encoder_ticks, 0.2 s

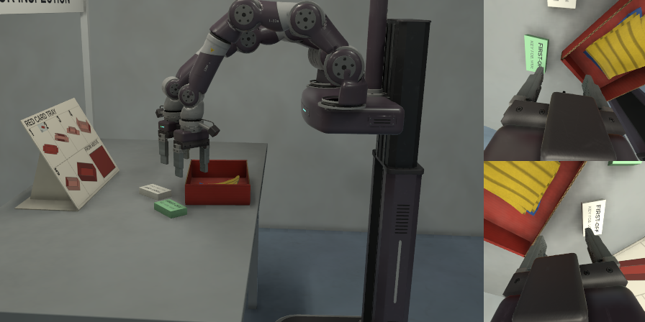R joints -19 56 33 41 0 50 -120, 551 -22 112, 0 -1 -100, 65 76 -1, 78. L joints -8 41 33 78 0 27 -40, 481 126 113, 1 0 -100, -75 -66 -1, 78. Torso joints 788. Base. Camera 300 1748 580, 2 -97 -26, -100 -2 1
1830,2689,2426,2514,2042,2613,680,78,1953,2517,2423,2938,2047,2355,1588,78,788,0,0,2048

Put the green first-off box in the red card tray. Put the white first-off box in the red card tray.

1832,2675,2437,2525,2043,2604,677,78,1949,2509,2426,2946,2045,2351,1595,78,788,36,31,2048
